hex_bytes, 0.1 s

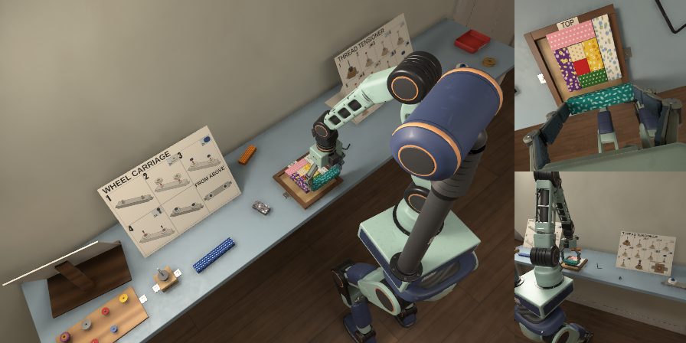R 131 1146 824, 1 100 1, 81 -1 58, 126. Base. Camera 1217, -8 79 60, 99 10 0

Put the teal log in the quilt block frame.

8017E283F7FF7FC7F7204800800800
